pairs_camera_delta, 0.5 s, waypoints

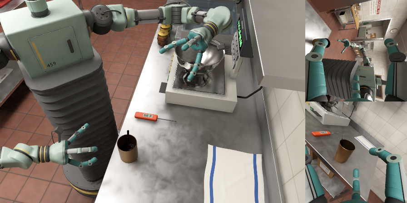R -229 184 828, 95 -4 31, 23 73 -64, 120, tips 0 -115 125, 39 23 147, -38 22 147. L 93 -149 752, -69 67 -25, 11 -25 -96, 142, tips 0 82 147, 71 -41 147, -71 -41 147. Camera 912, 0 -65 -76

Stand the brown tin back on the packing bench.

done
